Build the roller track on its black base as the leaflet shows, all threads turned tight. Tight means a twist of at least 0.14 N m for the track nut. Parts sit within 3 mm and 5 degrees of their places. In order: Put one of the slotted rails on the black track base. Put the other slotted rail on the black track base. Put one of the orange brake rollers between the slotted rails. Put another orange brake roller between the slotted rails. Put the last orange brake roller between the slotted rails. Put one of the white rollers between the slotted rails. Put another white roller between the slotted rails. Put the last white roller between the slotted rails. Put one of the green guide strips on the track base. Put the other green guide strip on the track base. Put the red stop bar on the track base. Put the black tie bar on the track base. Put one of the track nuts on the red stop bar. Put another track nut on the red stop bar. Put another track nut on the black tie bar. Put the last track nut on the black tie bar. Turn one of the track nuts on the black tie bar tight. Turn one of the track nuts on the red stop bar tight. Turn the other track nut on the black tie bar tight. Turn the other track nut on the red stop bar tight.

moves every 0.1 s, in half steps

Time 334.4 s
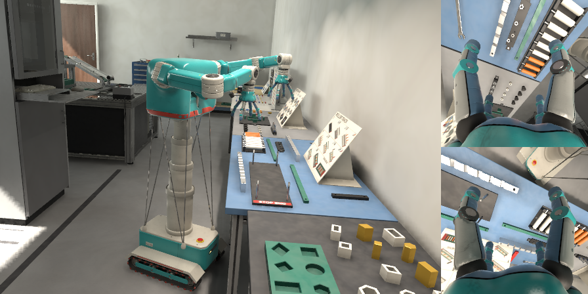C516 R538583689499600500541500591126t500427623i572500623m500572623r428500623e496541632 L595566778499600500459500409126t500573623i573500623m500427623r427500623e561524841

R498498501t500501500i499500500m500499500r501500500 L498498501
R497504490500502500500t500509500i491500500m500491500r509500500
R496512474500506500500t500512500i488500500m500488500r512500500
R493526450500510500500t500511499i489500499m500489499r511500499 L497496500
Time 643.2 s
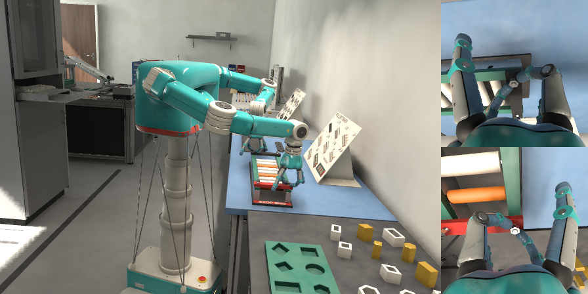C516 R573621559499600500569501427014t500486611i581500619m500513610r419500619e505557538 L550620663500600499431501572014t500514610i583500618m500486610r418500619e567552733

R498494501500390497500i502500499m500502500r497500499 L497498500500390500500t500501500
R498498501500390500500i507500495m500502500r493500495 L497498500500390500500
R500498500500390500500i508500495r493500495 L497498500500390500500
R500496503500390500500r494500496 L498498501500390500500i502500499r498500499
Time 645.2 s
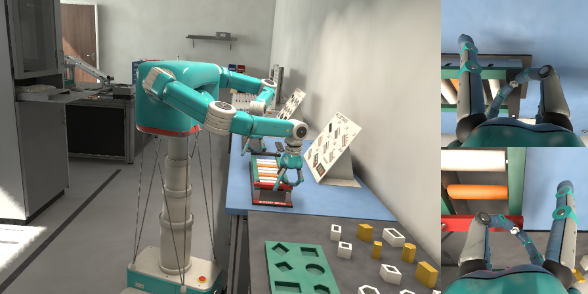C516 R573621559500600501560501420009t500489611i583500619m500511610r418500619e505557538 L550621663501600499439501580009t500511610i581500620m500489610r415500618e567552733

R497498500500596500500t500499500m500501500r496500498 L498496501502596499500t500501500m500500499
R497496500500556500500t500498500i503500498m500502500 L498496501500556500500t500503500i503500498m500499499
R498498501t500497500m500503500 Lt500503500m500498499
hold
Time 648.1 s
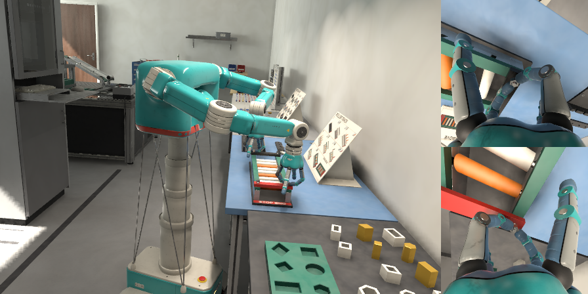C516 R573621559499600500587501450008t500488610i584500618m500510609r415500617e506556539 L550621663500600499413501549008t500512610i582500619m500490610r417500619e566554733

R500496503500610500500t500504498i497500502m500495497e500502500 L498496501502610499500t500498499i499500501m500504498r502500501
R500496503500610500500t500501499i502500499m500499499 L498496501502610499500t500499500i502500499m500501500r498500499
R498496501498582501500t500499500i504500497m500501500r499500500 L498498501500582500500t500501500i503500498m500499500
R498498501500502500500t500498500i503500498m500502500 L498498501500502500500t500503500i502500499m500498500
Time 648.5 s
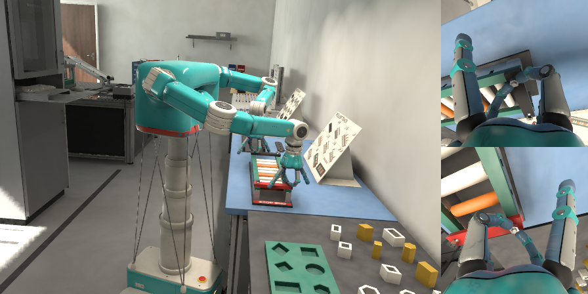C516 R573621559499600500540501408011t500487610i585500617m500512610r415500618e505557539 L550621663500600500459500591011t500513610i583500618m500488611r417500618e568550732

R498498501499426498500t500497499m500502499 L498498501500426500500m500498499
R498498501499394498500 L498498501500394500500
R500496500500390500500t500499500m500501500 L498496501497390500500
R500496500500392500500e503488500 L498498501497392500500i500500499
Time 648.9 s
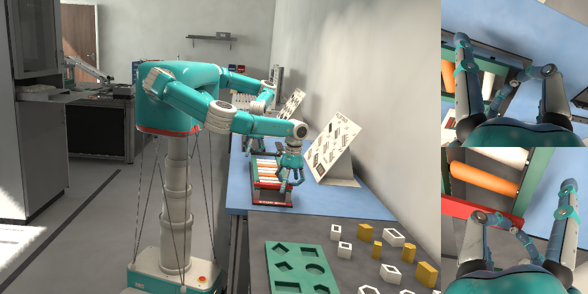C516 R574621559500600500592500461015t500485610i586500617m500513609r416500618e506556539 L550620663501600499408501539015t500515610i585500618m500486610r417500618e566554733

R498496501500390500500i502500499m500501500r497500498 L497498500500390500500i499500500
R497496500500390500500m500501500 L497498500500390500500i505500496m500498501r494500495
R497498500500390500500i504500496m500502501r495500496 L497498500500390500500t500501501i509500493r491500494
R498496501500390500500t500499501i504500497r493500494 L498498501498390501500i510500493r490500493
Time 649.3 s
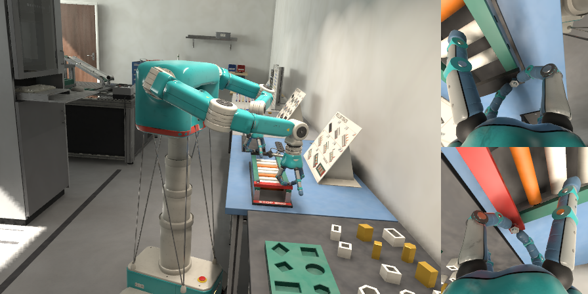C516 R573621559500600500592500540016t500485610i589500615m500514610r413500616e506555538 L550620663501600500409500459016t500515611i589500614m500485611r410500614e565559734

R498496501500390500500t500504501i508500493m500497502r490500492 L498498501498390501500t500498501i509500493m500502501r492500493
R498496501500390500500t500503499i507500494m500496498r491500493e502490499 L498496501500392500500t500495497i503500498m500508496r497500497
R500498500500416500500t500501500i506500495m500500501r493500494 L497498500500418500500t500489492i498500501m500517488r501500501
R500498500500498500500t500502499m500496498 L497498500500498500500t500486489i495500504m500520483r503500503
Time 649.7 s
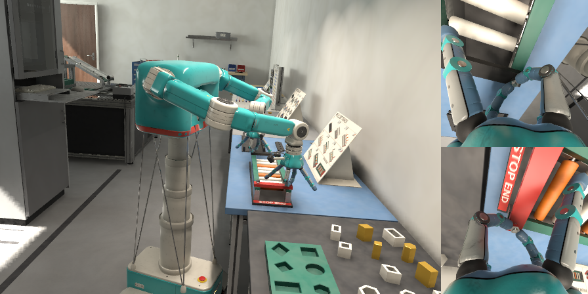C516 R574621559500600500549500587013t500487611i594500611m500513610r405500610e506553538 L550621663500600499451500413007t500511609i593500611m500490608r408500612e562565735

R498498501500574500500t500506497i500500499m500491495r501500501 L500496500500572500500t500491493i495500504m500514489r505500504
R496496501500606500500t500510493i496500503m500486490r505500504 L500496500502606499500t500494497i495500504m500510494r506500504
R496496501500610500500i495500504m500488491e499502498 L498496501500610497500i495500504m500509495r505500504
R498496501500610500500t500507495i495500504m500489493r505500504 L498496501499610498500i494500504r504500502
